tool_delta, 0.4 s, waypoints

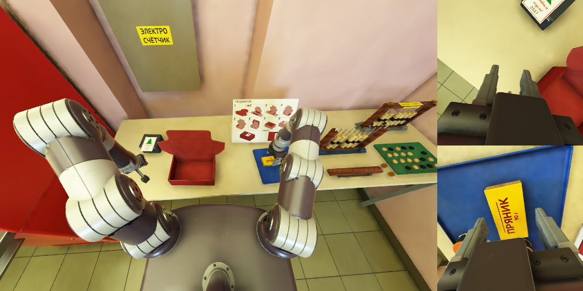R 338 799 473, 0 100 0, -14 0 99, 82. L -397 654 344, -26 88 39, 83 0 56, 38. Base. Head 0 54. Camera 850, 0 81 58, 100 0 0

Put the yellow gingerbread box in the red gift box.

R500499530500500499500 L500500500 B500500500
